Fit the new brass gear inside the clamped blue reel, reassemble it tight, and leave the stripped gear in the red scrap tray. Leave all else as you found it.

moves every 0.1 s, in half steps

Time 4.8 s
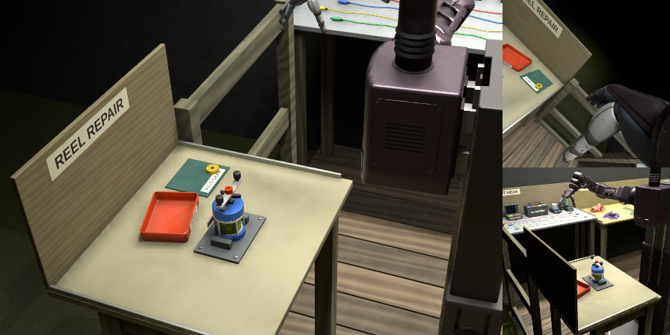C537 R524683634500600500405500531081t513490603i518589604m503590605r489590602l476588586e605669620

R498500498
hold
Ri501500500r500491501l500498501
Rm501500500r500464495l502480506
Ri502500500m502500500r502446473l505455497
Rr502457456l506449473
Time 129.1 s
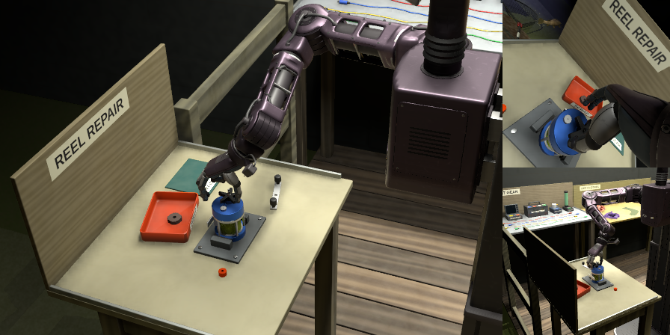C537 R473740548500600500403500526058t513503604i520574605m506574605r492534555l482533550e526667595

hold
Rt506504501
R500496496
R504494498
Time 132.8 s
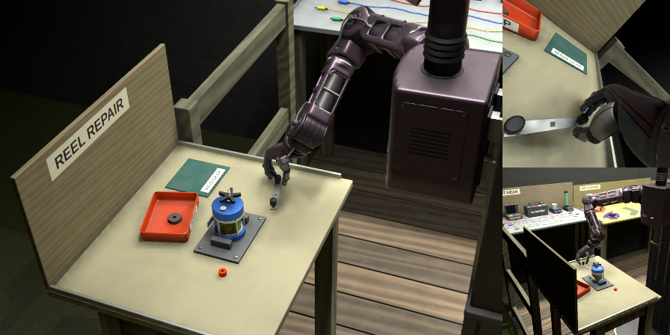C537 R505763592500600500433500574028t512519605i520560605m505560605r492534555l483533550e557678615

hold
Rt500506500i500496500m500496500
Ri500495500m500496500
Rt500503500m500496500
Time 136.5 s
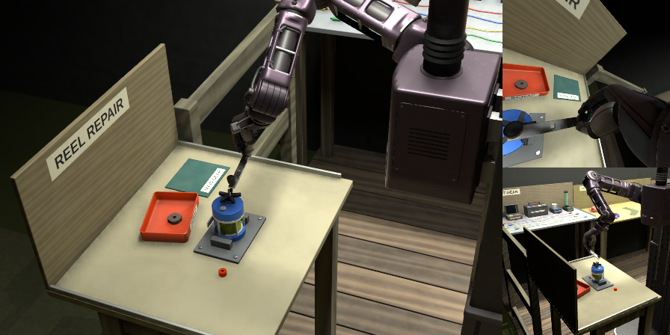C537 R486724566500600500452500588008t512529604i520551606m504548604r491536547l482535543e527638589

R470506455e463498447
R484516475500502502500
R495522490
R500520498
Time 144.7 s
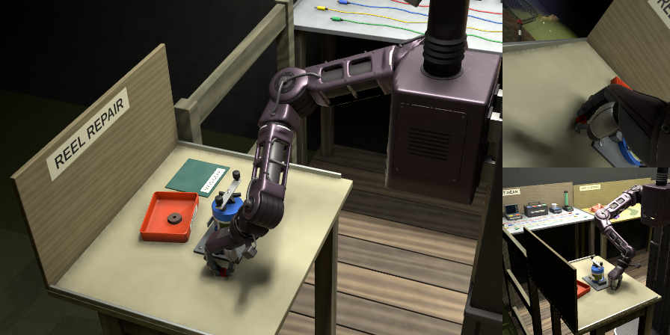C537 R473765516500600500405500531011t513526604i521549606m505551605r492533553l482533548e515688565

R502500500m500497499r500500498l500500498
Ri499495498r500500498
Rr500500498l500500498
Rr500501498
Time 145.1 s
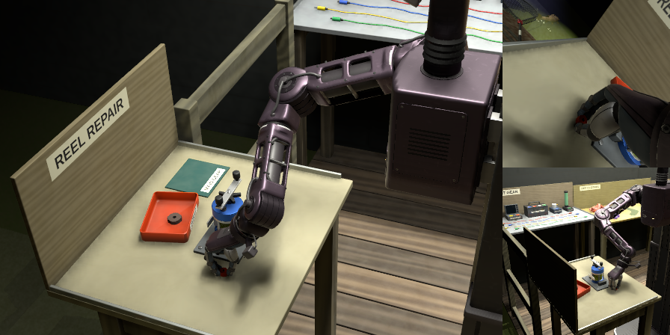C537 R473765516500600500405500531011t513526604i521548605m506551605r492533551l482533546e515688565

Rm500496499l500501498
Rr500501498
Rt501508498
Rr500501499l500501499
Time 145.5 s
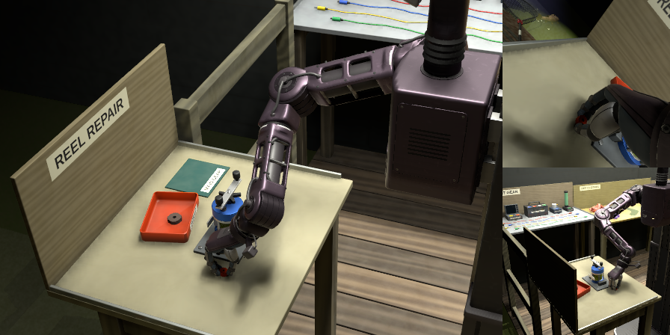C537 R473765516500600500405500531011t513525604i521548605m506550605r492535549l482534544e515688565

Rr500501499
Rm499497498
Rt501509498
Rr500501499l500500499
hold
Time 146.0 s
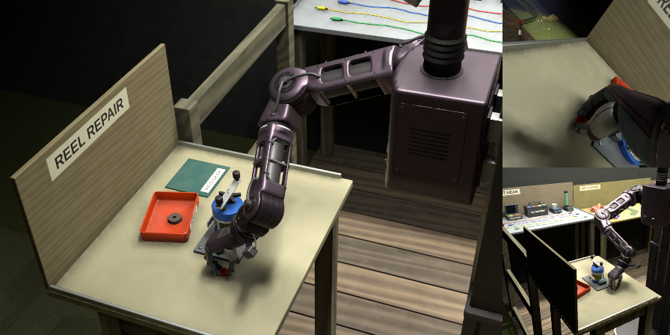C537 R473765516500600500405500531011t513526604i521548605m505550605r492536548l482535544e515688565

Rm500496499
hold
hold
R500490498500498500500
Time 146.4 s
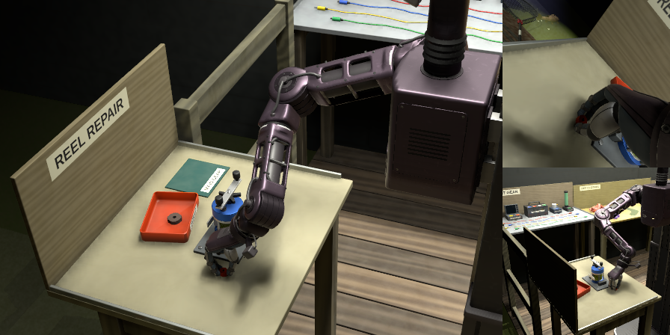C537 R473765516500600500405500531011t513526604i521548605m505550605r492536547l481535543e515688565

R500474500500494500500
R500446500500484500500
R502424500500474500500e493436531
R502406498500466500500e496418539
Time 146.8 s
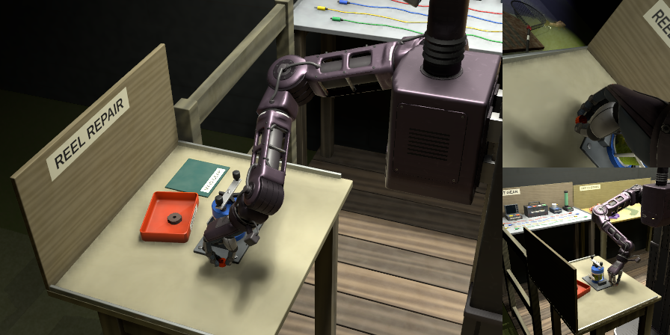C537 R473756516500600500402500522011t513526604i521548605m505550605r492536547l481535543e514681569

R502400500500462500500e502414542
R503402508500460500500e510418545
R504412518500460500500e519422552
R505428534500460498500
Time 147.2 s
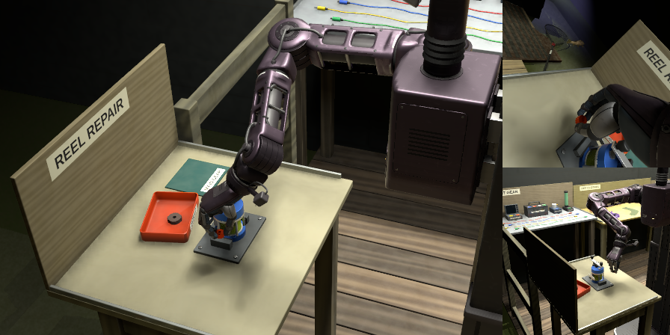C537 R473737518500600500400500495011t513526604i521548605m505550605r492536547l481535543e515664579

R508446545500460498500
R510464561500462500500
R511478571500462500500e552454563
R514490583500460500500e556456559
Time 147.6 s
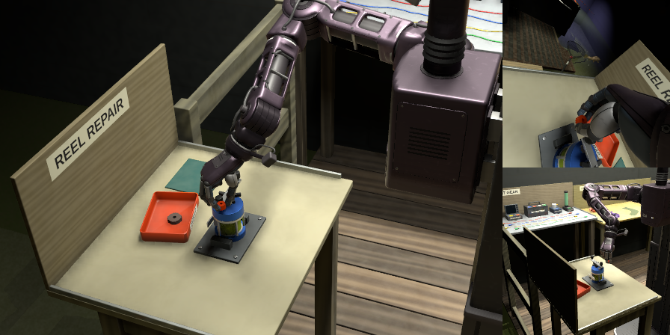C537 R474729528500600500404500471011t513526604i521548605m505550605r492536547l481535543e524654592

R514496587500460500500e557464555
R514498583500464498500e553476547
R511500569500470498500e541484534
R506508544500480500500e526502524
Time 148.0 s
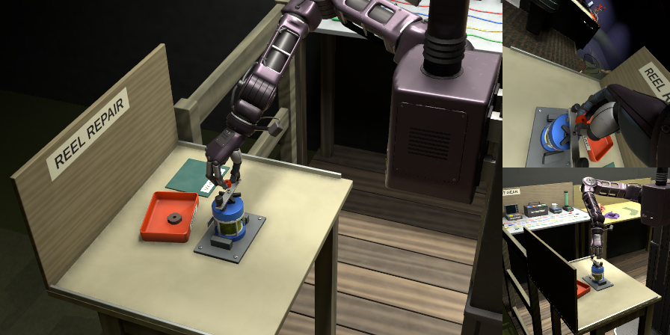C537 R477728547501600499416500446011t513526604i521548605m505550605r492536547l481535543e534648601

R502518522500488502500e511516513
R503522506e505520508
R502518500502498500500e503522506
Re503518506
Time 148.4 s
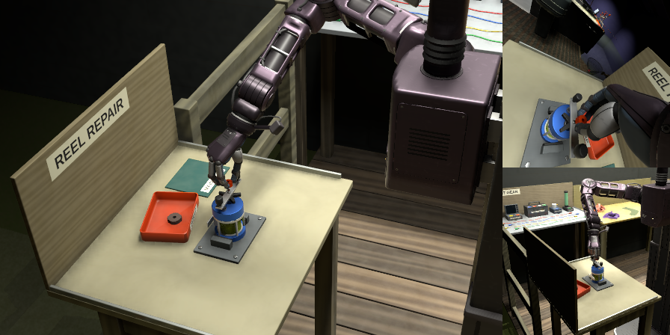C537 R477732550500600500419500441011t513526604i521548605m505550605r492536547l481535543e536652603

hold
hold
hold
R502500496
R499502494t500509497
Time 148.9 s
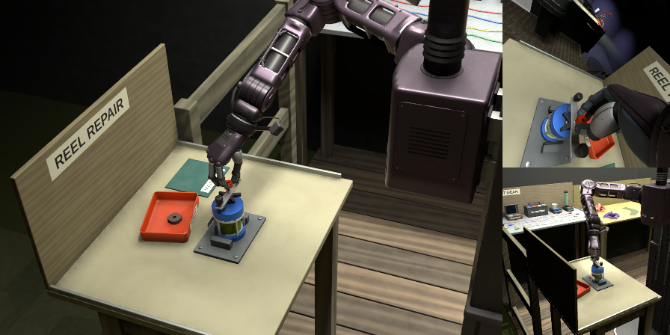C537 R477732550500600500419500441011t513526604i521548605m505550605r492536547l481535543e536653604

R499506490
R499508492
R500506496t500507498m500497498
R500506498t500506499i499496499
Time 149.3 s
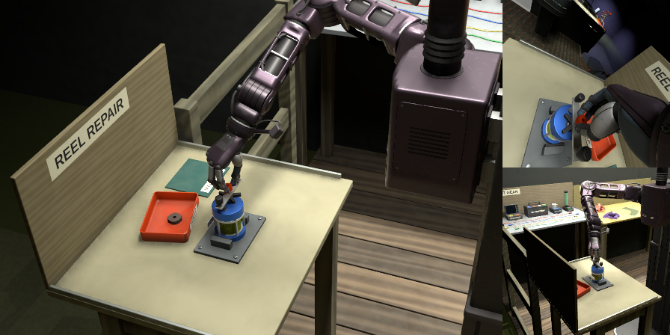C537 R477733549500600500419500441011t512526604i521548605m505550605r492536547l481535543e536654603

R502506498m500497499r500499501l501500501
R502508496t501507498
R502508498i499497499m500498499
hold
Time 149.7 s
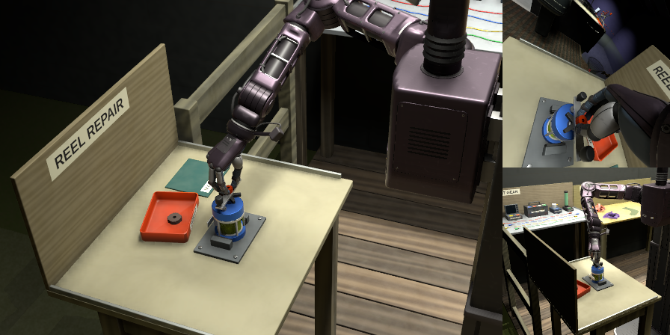C537 R477735549500600500419500441011t512525604i521548606m505550605r492535548l482535544e535656603

R500502498
hold
hold
R500500498t501509498i499495499m500497499
hold
hold
Rr499501499
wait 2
R502500498500508500500t502511497i498494498m500496499l500500499
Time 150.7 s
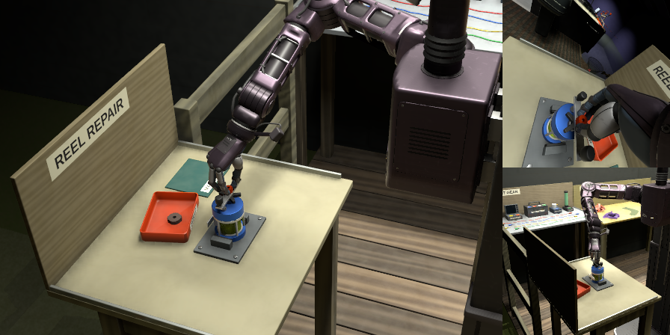C537 R477735549500600500419500441011t512526604i521548606m505550605r491536548l482535544e535656603

R504502498500520500500t502512496i498494497m500495498
R504502498500554498500
R502502498500590498500r500500499
R500500500500612502500t502510497m500493497e485560485
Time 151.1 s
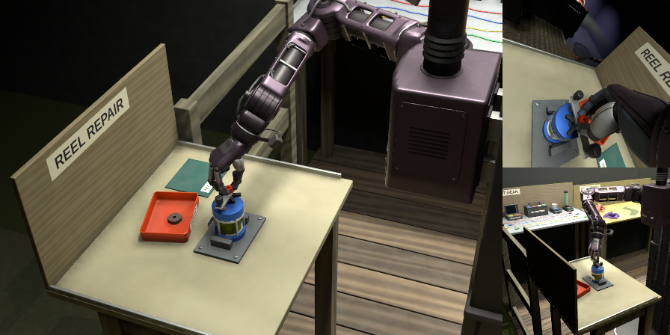C537 R477735549501600500404501472010t512528604i520548605m505551605r491536547l482535543e537665605

R500500500502616502500
R500500498502614500500e436504442
R502500496500614500500
R502500496502614500500
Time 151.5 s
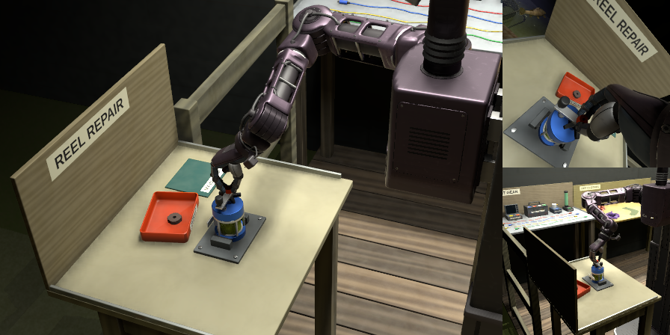C537 R477735549501600499412501548010t513527604i520548605m505551605r491536547l482535543e527667595

R502500498502616500500e413388370
R502498500504616500500e431408364
R502498498502608500500t501507498i499495498m500495498e455446388
R504498498500570500500t500503499i500498499m500498499
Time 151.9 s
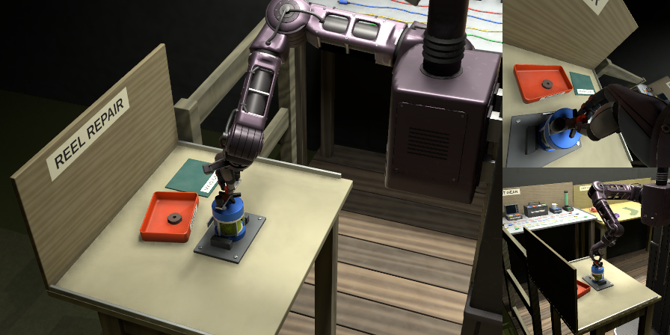C537 R477735549500600500471500596010t513527604i520548605m506551605r491536547l482535543e513650571

R504498498500520500500t500499500i500501500m500501500
R504498500500458500500t500497500i500503500m500503500e507480507
R502498500500414500500t500495500i500504500m500504500
R504498498500388500500i500504500e532482567
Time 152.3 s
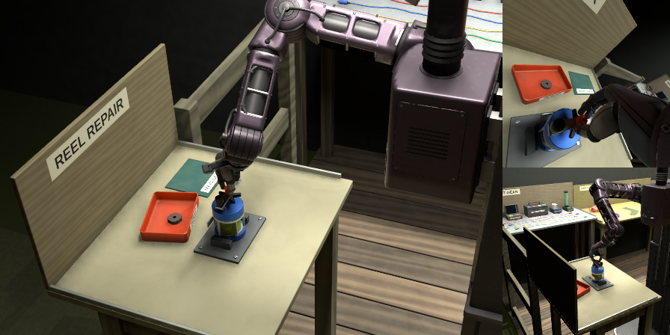C537 R477735549500600500456500590016t513524604i521551605m506554605r491536547l482535543e514646570

R504498498500384498500t500498500i500505500r500500501l500500501e546520600
R502500498498382500500i499504500m500501500r500499504l500500502e561540619
R500500500498384500500m500501500r500499503l500499502e573550618
R500498500498384502500r500499505l501498505e578542603
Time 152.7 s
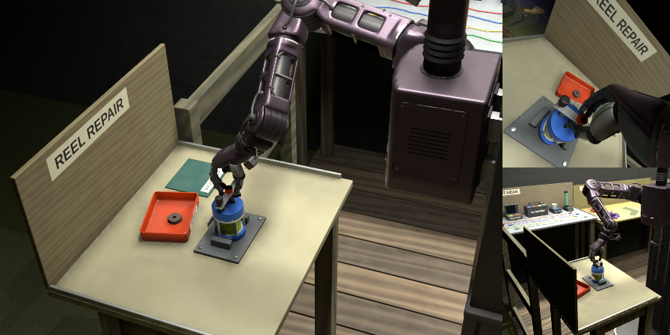C537 R477735549501600500405501531022t513522604i520556605m506556605r491535550l482534544e524651591

R500498500500384502500t500500501r500499504l500499503e567524576
R500500498500384502500r500499504l500500503e547498546
R500500496498390500500t500503500i500495500m500495500r500499503l500500503
R498496498498422502500t500505500r500500502e490446479
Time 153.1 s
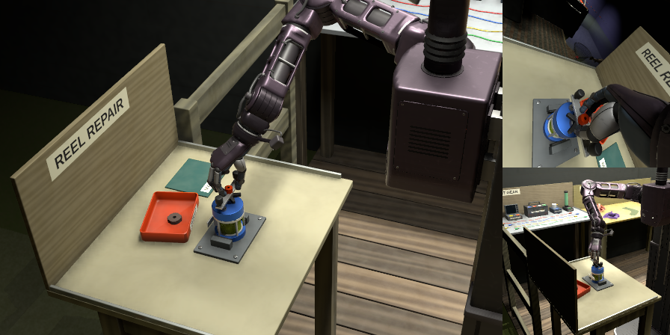C537 R478736549501600501411502454021t513522605i520556605m506556605r491534555l482533549e532651600

R494494501498458502500t500505500i500495500m499500500
R498496500498484502500t500504500i500495500m500502500e493482487
R500498500500494500500t500499500i500495500e500498500
R502500496500504500500e509520515
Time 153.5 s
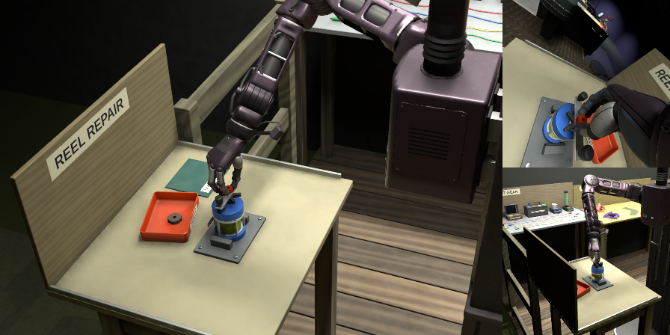C537 R477735549500600500422500437015t513526605i520551606m505556605r491534556l482533550e531645597

R502500496500516500500t500506499i499498499m500497499r500500499l501500499
R502502496500548498500t500507498i499498498r500500497l501500498
R502500500502582498500e525592534
R498498502502606502500t501507498i500497499m500497499l500500498
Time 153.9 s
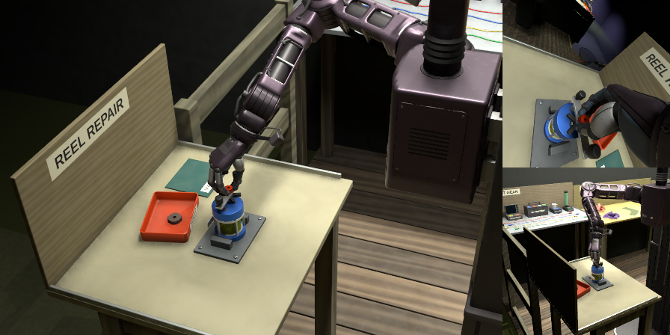C537 R478735549502600500411501455012t512527604i520549605m506554605r491534554l482533549e535658603

R496496500502616504500i499495499m500496499r500500498l500500498e474554478
R498498498500618502500t501507498i499494498m499495498r500500498e449526453
R500498498500618500500t501509498i499494498r500500498l501501498e429486428
R500500500502618500500t501510497i499494498m500495498r500500498
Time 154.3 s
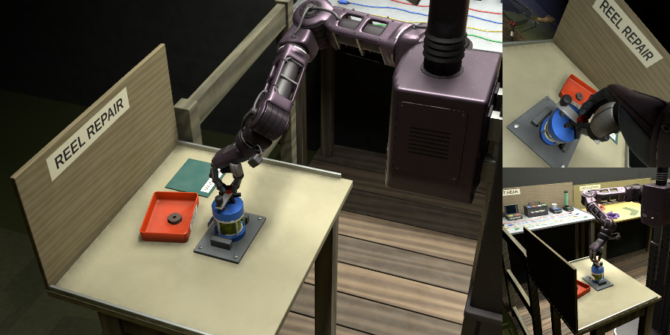C537 R477735549501600499409501541010t513528604i520549605m505553605r492534551l482533546e527664596

R502498500502618500500t501511497r500500498l500501498e418422381
R502498500502618500500r500500498e430414370
R502496500502618500500t501510497r500501498l500500498e448434378
R502496500502586500500r500501498l500501498e470470418
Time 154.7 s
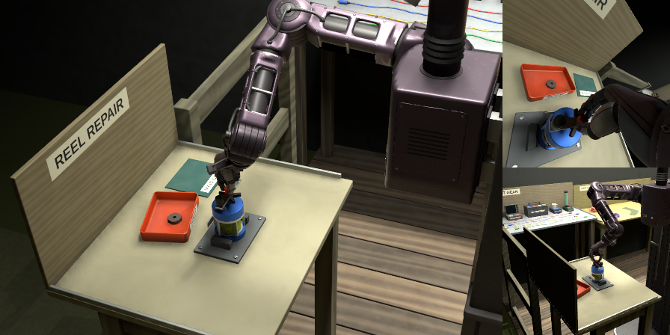C537 R477735549500600499457501590010t513528604i520549605m506553605r492534549l482534544e514650572

R504498500502542500500
R504498500
R504498500500502500500
Rm499495498r500501499
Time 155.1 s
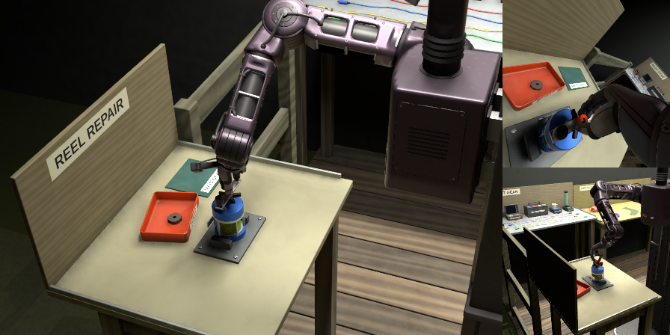C537 R477735549500600500485500599010t513528604i520549605m506553605r492535548l482535543e512649567

Rt501507498i499496499m499497499
R504498500500496500500t500502500i500499500m500499500r500500501
R504498500500482500500t500498500i500502500m501502500r500499501
R504498500500444500500t500497500i500504500m501504500
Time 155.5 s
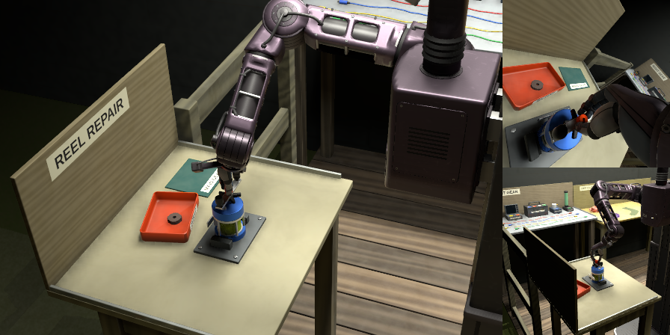C537 R477735549500600500481500598012t513527605i521550605m505554605r492535548l482535543e512649568

R504500500500406500500t500496500i500505500m500505500
R504500500498386498500m500502500e535488573
R504500498498382498500t500497500i500503500e550520604
R502498498498384500500i500503500r500500503l500499501e563540617
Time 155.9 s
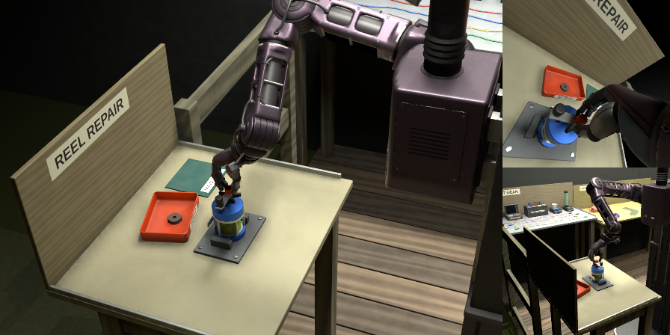C537 R477735549501600500422501562020t513523605i521555605m506557605r492534548l482535543e518647581

R500498498498384502500i499502500l500498504e575552615
R500498498500384502500r500501504l500499503e575540597
R502500500500384502500r500500504l500499502e563520568
R502500498500382500500r500499504l501499504e540486536
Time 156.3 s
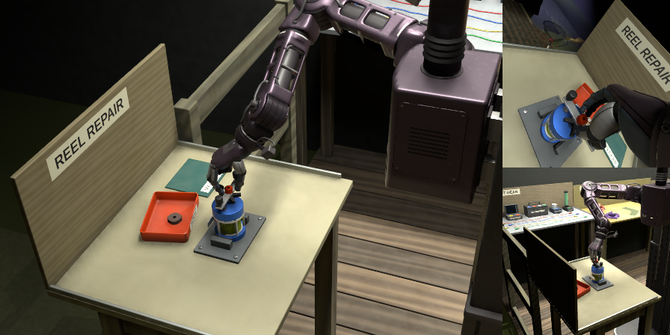C537 R478735549501600501401501487022t513522605i520557605m506557605r492535552l482534546e531654600

R500500496498396500500t500505500i500495500m499496500
R496496498496430502500e486448475
R494494499498466502500t500505500i500494500m500496500
R498496500500486502500t500505500i500494500m500496500
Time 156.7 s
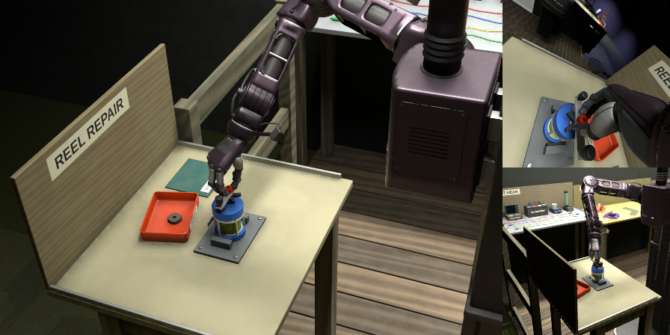C537 R477735549500600500420500440015t513526605i520553606m505554605r492533555l482532549e531646597

R502498498500496500500t500500499i500494500m500496501e502502502
R502500498500508500500t500500499i500499499m500495500e512522517
R502502496500526498500t500506499i499497499m500499499e523550534
R502502498500560498500t500512497i499496498m500497497r500501498l500501499
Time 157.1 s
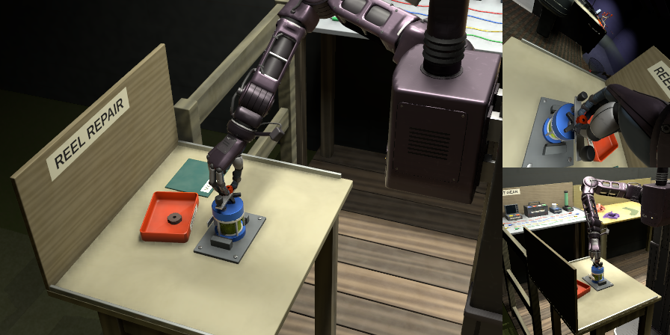C537 R477735549500600500418500443012t513525605i520549605m505551606r492533555l482532550e532649600

R502500500500590500500t501515496i499494498m500496497r500500497l500500498e525594534
R500498500502608502500m500494497
R498498498502616502500t502511497m499492497r500500498l501500498e465548469
R498498498500620502500i498493498r500500498l501501498e443516445
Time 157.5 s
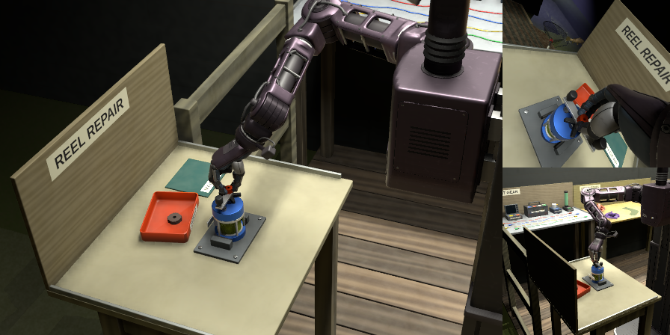C537 R477735549501600500400501507010t513528604i521549605m505552605r492534552l482533547e533665601

R500498498500618502500r500500498e424478423
R502500498502618500500
R502498500502618500500m500494497r500500498l500500498e422418379
R502498500502618500500e436420371
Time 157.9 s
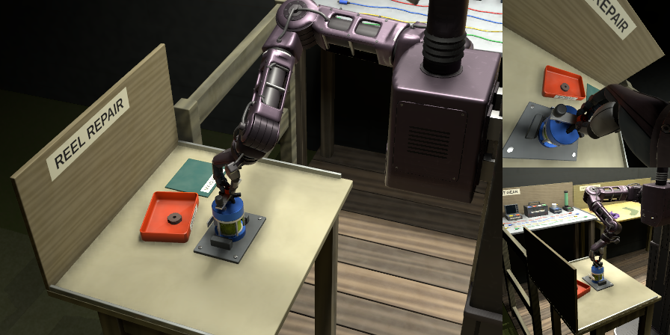C537 R477735549500600499437501578009t514528605i520549606m504552605r492534550l483534546e518656583

R502496500502610500500t500508497i499495498m500496498e455446388
R502496500502572500500t500503499i500498499m500499500r500500501l500500501
R504498500500522500500t500499500i500501500m500501500e494490478
R504498500500460500500t500497500i500504500m500503500
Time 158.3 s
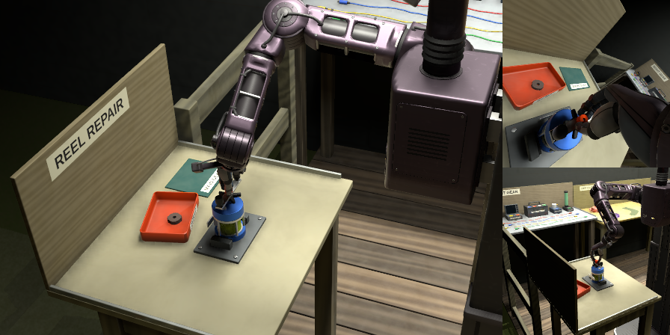C537 R477735549500600500482500598011t513527605i521550606m504552605r492534550l482533545e512649568

R504498500500412500500t500496500i500505500m500505500e519466532
R504498498500388498500t499494500i500508500m500506501r500500502l500500501e530484563
R504500498500384498500i499505500m501502501l500499502e546516600
R502500498498384500500t500498500m501500500e562542621
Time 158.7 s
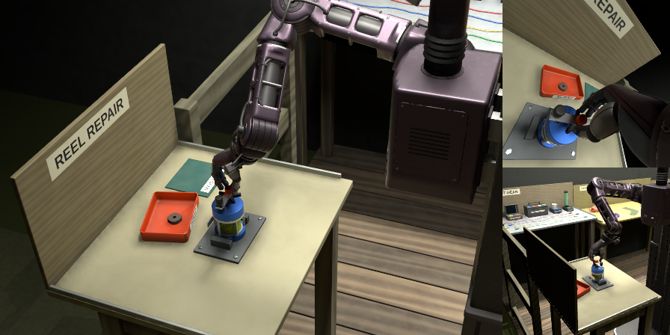C537 R477735549501600500432500573022t513522605i521556606m504558605r492534551l482533546e518647579

R502500500498382502500r500500502l500499502e576552621
R502498500498384502500t500501500e578542603
R502498500500384502500e565524572
R500500498500384500500r499500502l500500501e544494542
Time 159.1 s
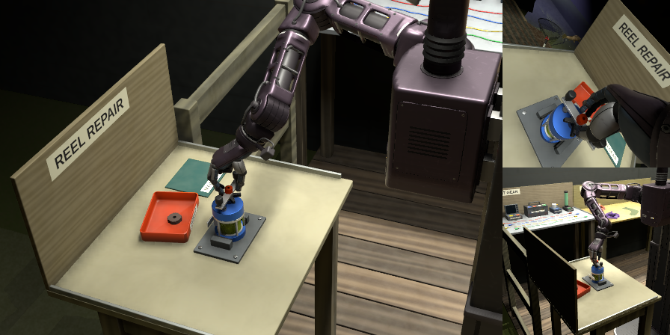C537 R478735549501600500400501492023t513521605i519557606m505557605r492533554l482532548e531654599

R500500496498388500500t500506500i500494500m500495500l500501502e510456501
R496496498496422502500
R494494499498460502500t500506500i500494500m500499500e486462477
R498498498500484500500t500505500i500494500m500502500
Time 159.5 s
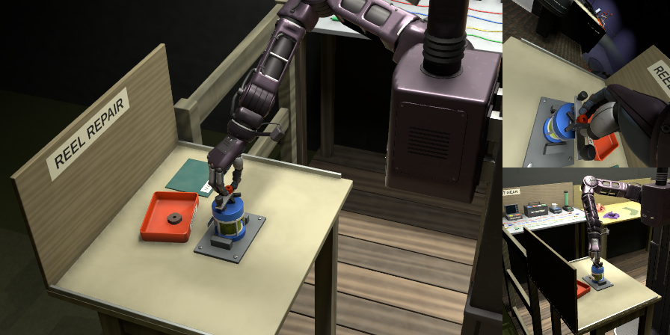C537 R477735549500600500420500440014t513526605i519552606m505553605r491533555l482533550e531646598

Rt500501500i500494500
R500498498500506500500t500503499i500498499m500499500
R502500496500520500500t500508498i499496498m500496499l500500499
R504502496500552500500t500513496i499495497m500494498r500500498l500500498
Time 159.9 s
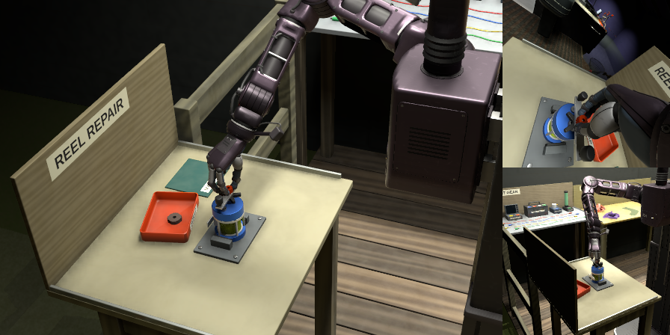C537 R477735549500600500419500442013t513526605i520550606m505554605r491533555l482533550e532649599

R502500498500584500500t501515495i499494498m500494498l501500498e525594534
R498498502500606502500t503514495r500500497l501500498
R496498500502616502500t502511496i499494498m499493497l501501498e472552477
R498498500502618500500r500500498e447524451
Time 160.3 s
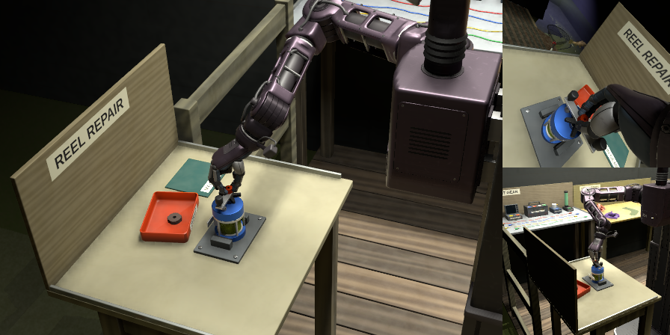C537 R478735549501600499400501493009t514529604i520549605m506554605r491533553l482533548e533664602

R498498500502618500500r500500498l500500498e427484427
R500498500502618500500
R502498500502618500500m500494498r500500498l500500498e418416377
R502498502502618500500e431414370
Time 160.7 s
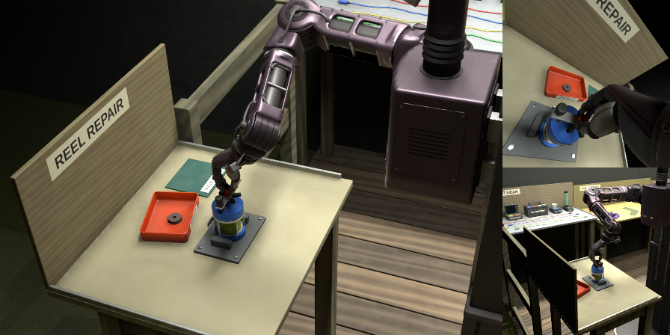C537 R477735549501600499433501574009t514529604i520549605m505553605r491533550l482534546e519657584

R502496502502616500500t499509497m500495498r500501498l500501498e451438382
R504496500502584500500t499511497m500495498r500501498e473474424
R504496500500540500500
Rr500501499l500501499
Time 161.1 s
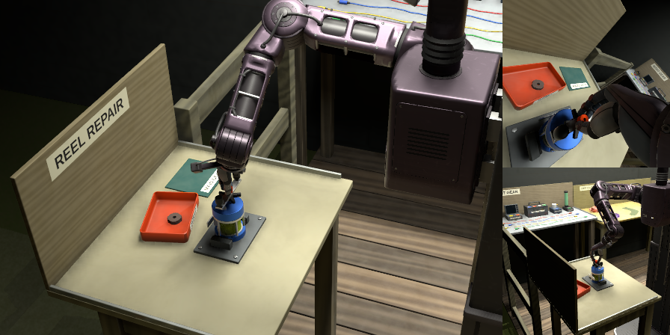C537 R477735549500600500485500599009t513529604i520549605m505553605r492534548l482535544e512649567

Rm500494498r500501499
hold
R502498498500500500500
hold
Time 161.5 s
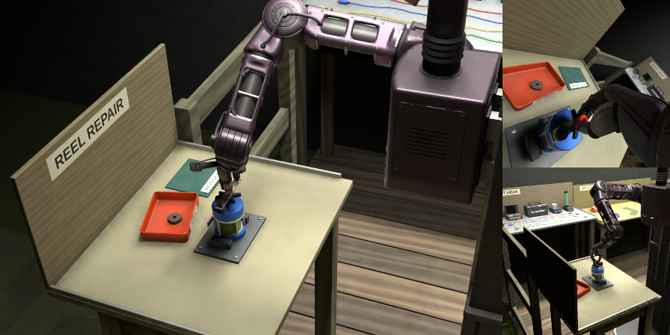C537 R477735549500600500486500599009t513528605i520548605m506553605r492535547l481535543e512649567

hold
hold
R502498498500500500500
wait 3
R504498500500496500500t500510497i499496499m499495498r500501500
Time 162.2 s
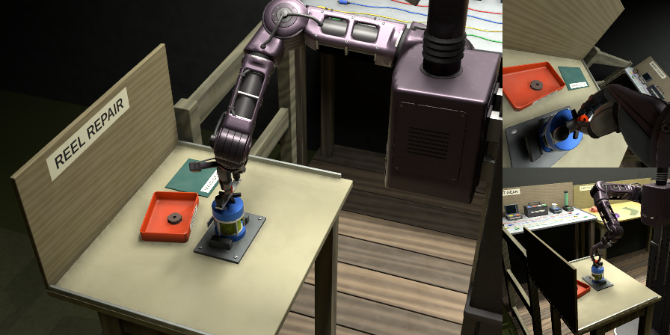C537 R476735549500600500486500599009t513529605i520548605m506553605r492535547l481535543e512649567

R506498499500488500500t500504499i500498499m500498499
R506498499500452500500t500499500i500501500m500501500r500499500
R506498499500412500500t500497500i500503500m501503500r500499500e519468532
R506498499500388500500t499495500i500505500m500505500e532480567
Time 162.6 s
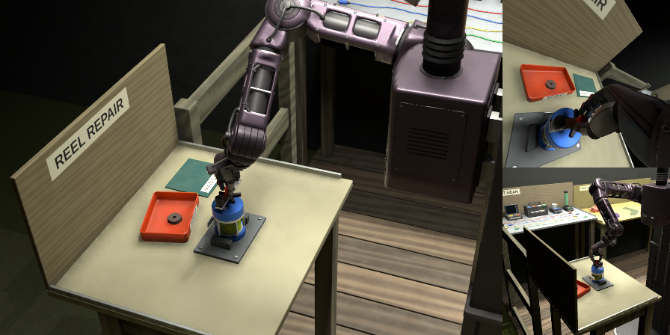C537 R477735549500600500448500585014t514526605i521551605m506555605r492535547l481535543e514646571

R506500499500382500500t499494500i500507500m500506500r500499502l500500502e548514604
R502500500500382500500i499506500m500502500r500499505l501498504e562540621
R500500500498382500500t499498500i499503500m500499500l501497504e573550616
R500498498500382500500l501498504e576538601
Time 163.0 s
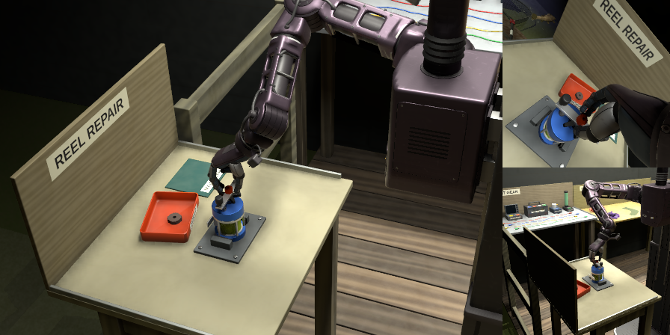C537 R477735549501600500405501531024t513521605i520557605m506558605r492534551l482533546e524652591

R502498498500382502500r500500502l500500502e567522576
R502498498498382502500r500500502l500500502e546494544
R502500496498388502500t500507499i500495500m500495500r500500503l500500502e510458501
R498496498498420502500e490446479
